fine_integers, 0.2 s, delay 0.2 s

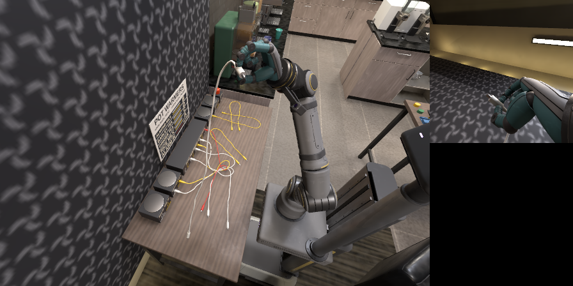R 367 149 1669, 75 65 -9, 7 5 100, 1, tips 15 29 90, 16 47 92, 6 38 52. Base. Camera 303 478 1850, 18 -62 -76, -95 -31 3
36744,14907,166909,8287,17945,16539,111,1472,2868,9037,1555,4692,9172,576,3785,5232,0,0,0

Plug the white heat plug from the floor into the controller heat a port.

31462,22902,166881,6252,19628,18047,0,1613,4392,8310,1941,3020,7872,576,3785,5232,1,-1,0
